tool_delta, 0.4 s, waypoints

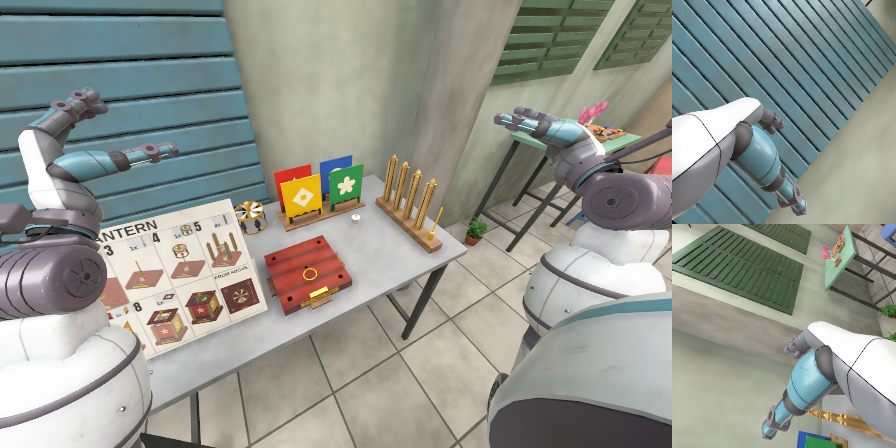R 370 150 498, -66 -18 73, 71 15 69, 119, tips 21 -14 152, 30 130 154, 6 130 155. L -342 129 381, 43 -15 89, 84 41 -34, 119, tips 21 14 152, 34 -129 154, 9 -130 154. Base. Head -32 42. Camera 567, 0 67 74, 100 0 0

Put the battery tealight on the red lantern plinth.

R500500500500500500500t500500500 L501501501500500500500t500500500i500500500m500500500 B446437481
